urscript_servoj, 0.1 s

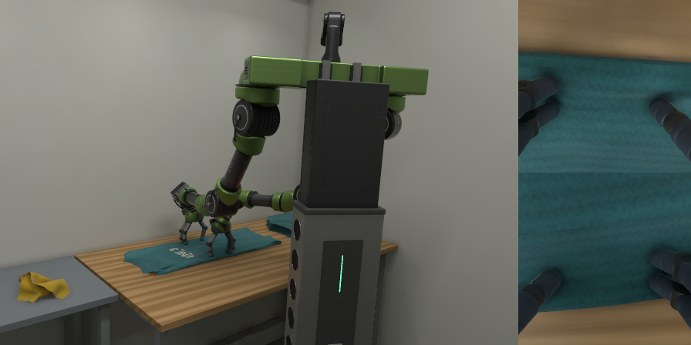R joints -48 35 50 39 -75 101, 440 270 821, 0 -1 -100, 49 -87 0, 74, tips 0 -46 146, 12 45 147, -12 45 147. L joints 23 25 66 39 -86 96, 612 371 820, 0 1 -100, 50 -87 -1, 74, tips 0 46 145, 12 -45 147, -12 -45 147. Torso joints 659. Base. Camera -1289 516 1449, 96 -22 -16, -21 -98 5
servoj([-0.8302, 0.6057, 0.8757, 0.6826, -1.3041, 1.7581]) # right
rq_move(106) # right
set_thumb([0.000, -0.046, 0.146]) # right
set_index([0.012, 0.045, 0.147]) # right
set_middle([-0.012, 0.045, 0.147]) # right
servoj([0.3962, 0.4382, 1.1541, 0.6822, -1.5038, 1.6757]) # left
rq_move(106) # left
set_thumb([0.000, 0.046, 0.145]) # left
set_index([0.012, -0.045, 0.147]) # left
set_middle([-0.012, -0.045, 0.147]) # left
set_torso([0.659])
set_base([0.000, 0.000, 0.0000])

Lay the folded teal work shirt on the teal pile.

servoj([-0.8301, 0.6129, 0.8529, 0.6861, -1.2919, 1.7473]) # right
servoj([0.3960, 0.4460, 1.1304, 0.6834, -1.4936, 1.6674]) # left
rq_move(105) # left
set_thumb([0.000, 0.047, 0.145]) # left
set_base([0.000, 0.000, -0.0002])
